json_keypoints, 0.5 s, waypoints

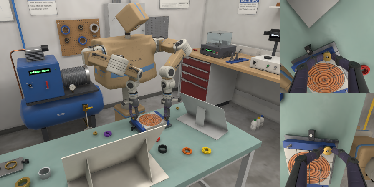R 227 -114 55, 0 0 -100, -100 8 0, 18, tips 0 -17 145, 0 18 146. L 360 50 56, 0 1 -100, 85 -52 -1, 18, tips 0 18 145, 0 -17 146. Base. Camera 1143 -739 728, -73 54 -41, 60 80 -1
{"right": {"points": [226.6, -113.8, 175.3, 245.9, -115.1, 55.4, 207.7, -112.3, 55.3], "thumb": [0.0, -16.6, 145.4], "index": [0.0, 18.2, 145.9]}, "left": {"points": [360.7, 49.5, 176.2, 376.7, 40.3, 56.1, 344.1, 60.2, 56.3], "thumb": [0.0, 17.8, 144.9], "index": [0.0, -17.0, 145.9]}, "base": [0.0, 0.0, 0.000]}

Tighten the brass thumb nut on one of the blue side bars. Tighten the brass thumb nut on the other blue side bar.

{"right": {"points": [225.8, -112.2, 176.0, 233.1, -120.3, 56.0, 216.9, -103.3, 56.1], "thumb": [0.0, 11.9, 129.8], "index": [0.0, -22.7, 121.9]}, "left": {"points": [359.7, 48.6, 176.7, 362.7, 37.2, 56.7, 356.0, 59.6, 56.7], "thumb": [0.0, -9.2, 131.3], "index": [0.0, 21.8, 122.4]}, "base": [0.0, -0.1, 0.000]}
